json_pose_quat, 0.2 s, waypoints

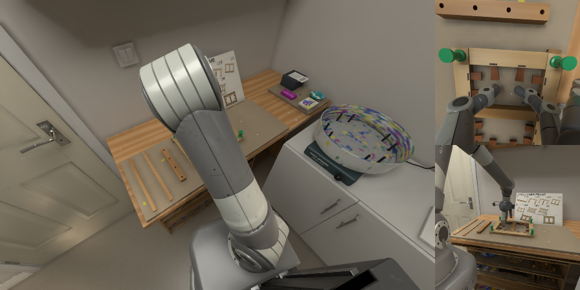R 558 42 56, -4 7 -100, 96 29 -2, 27, tips 0 -27 176, 30 125 157, 0 24 178, -30 125 157. Camera 11 130 691, 59 -22 -78, -35 -94 0
{"arm": {"position": [0.558, 0.042, 0.056], "rotation": [0.036, -0.597, -0.801, -0.017], "gripper": 0.027, "thumb": [0.000, -0.027, 0.176], "index": [0.030, 0.125, 0.157], "middle": [0.000, 0.024, 0.178], "ring": [-0.030, 0.125, 0.157]}}

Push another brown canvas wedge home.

{"arm": {"position": [0.557, 0.047, 0.042], "rotation": [0.036, -0.598, -0.800, -0.019], "middle": [0.000, 0.023, 0.178]}}
